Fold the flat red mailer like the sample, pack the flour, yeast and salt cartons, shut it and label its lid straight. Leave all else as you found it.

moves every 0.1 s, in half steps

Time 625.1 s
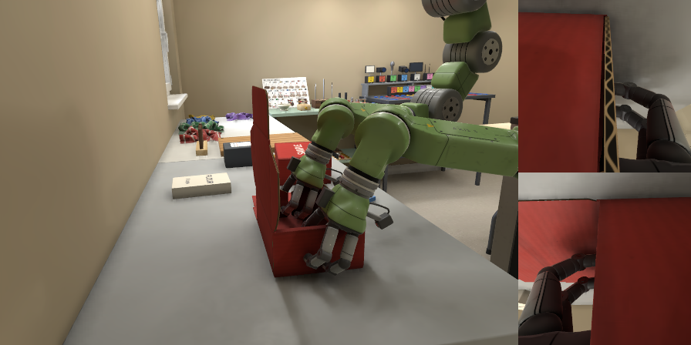C516 R516586446455589495512500401000t519491629i518505629m482506630r482492630e615530479 L522584385453588494512500401005t518507628i518486628m482486628r482507628e628533384

L500484500m500512493
Lm500513493
L498506499
L498518499
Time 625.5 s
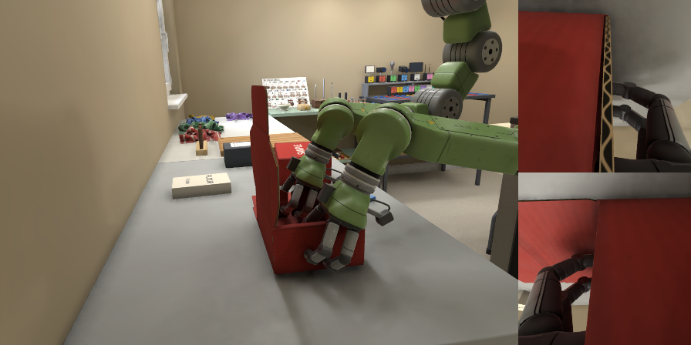C516 R516586446455589494512499401000t519491629i518506629m482506630r482492630e615530479 L522583385452587493512499401005t518507628i518486628m482486628r482507628e628533384

L498524499
L498526499r500488492
L500536500
L500542500r500489492
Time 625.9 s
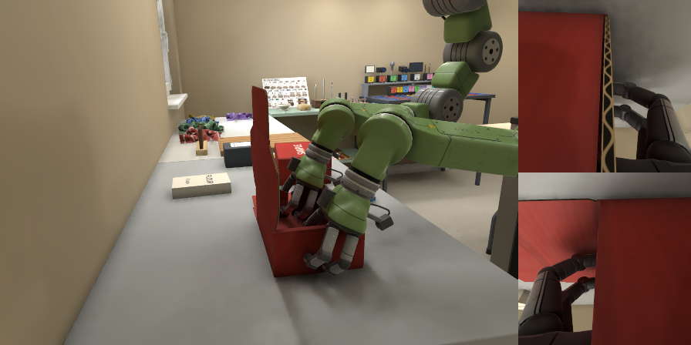C516 R516586446454589495512500401000t519491629i518505629m482506630r482492630e615530479 L521584385451587494512500401005t518507628i518486628m482486628r482507628e628533384

L500544500r500489493
Li500510495m500512494
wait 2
L501546498
L500550500
